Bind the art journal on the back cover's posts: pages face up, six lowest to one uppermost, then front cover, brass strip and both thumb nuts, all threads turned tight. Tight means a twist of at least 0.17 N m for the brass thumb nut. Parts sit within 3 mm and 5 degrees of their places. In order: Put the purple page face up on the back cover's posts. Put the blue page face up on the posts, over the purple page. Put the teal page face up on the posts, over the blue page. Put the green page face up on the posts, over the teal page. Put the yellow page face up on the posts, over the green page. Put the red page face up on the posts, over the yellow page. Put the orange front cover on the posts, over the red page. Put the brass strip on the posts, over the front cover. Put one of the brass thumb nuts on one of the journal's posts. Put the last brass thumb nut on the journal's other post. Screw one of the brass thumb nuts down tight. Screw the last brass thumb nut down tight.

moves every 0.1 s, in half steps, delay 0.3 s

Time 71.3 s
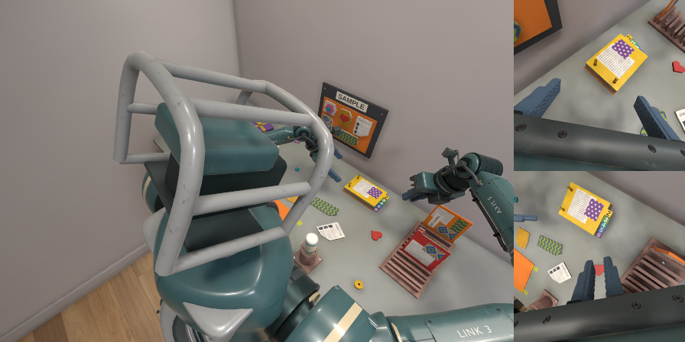C547 R604654361482592534597522493014e598599268 L570675410568571482475500403110e460654414

R505488445499464493500
R508494449499466493500
R510498449499466493500
R514502449499464493500e496496474
R519504454499466493500e495496476
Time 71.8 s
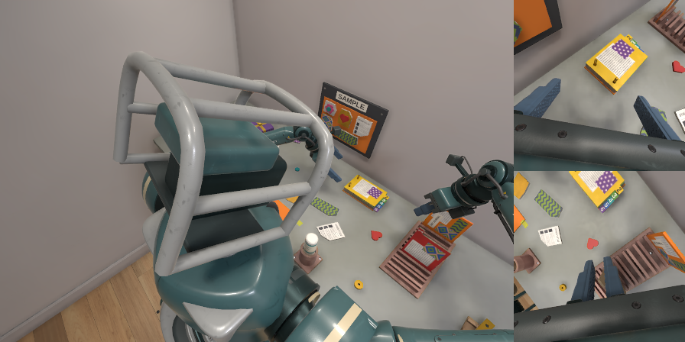C547 R605650345478594526595514529014e598599258 L570675410568571482475500403110e460654414

R522510457499466493500e498508479
R525514459499468493500e499512482
R517510477500480496500
R506504492
hold
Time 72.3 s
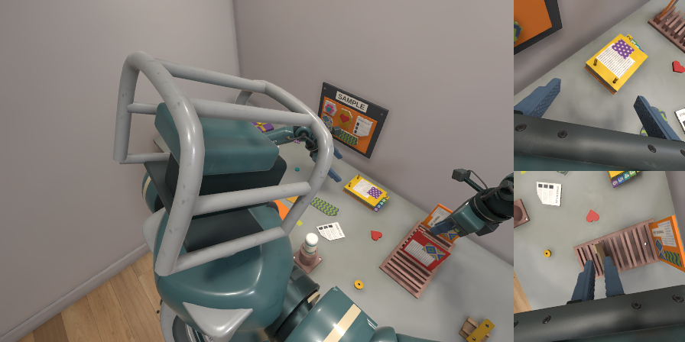C547 R610651331478596518581508558014e598600250 L570675410568571482475500403110e460654414

hold
R499514502
R497530501
R498536499
R499534497
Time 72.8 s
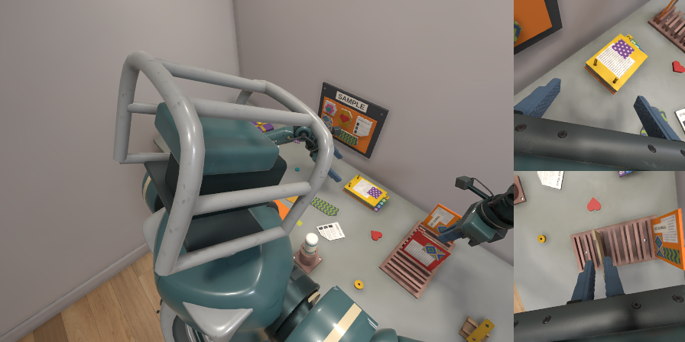C547 R612652328478596516576506565014e598601249 L570675410568571482475500403110e460654414

R498534499
R498532499
R498520499
R500506500
hold
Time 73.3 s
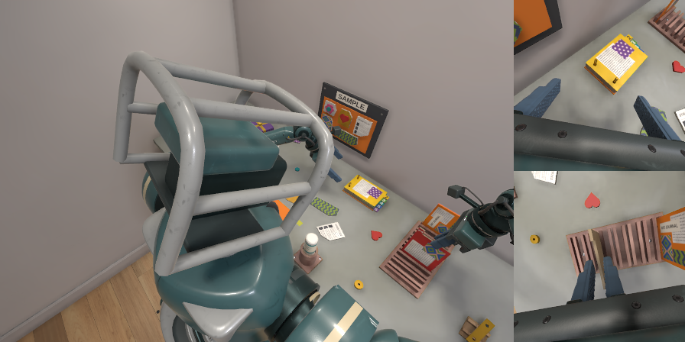C547 R612661328478596516576506565014e598604249 L570675410568571482475500403110e460654414

R500500500500500500485
R500500500
hold
hold
hold
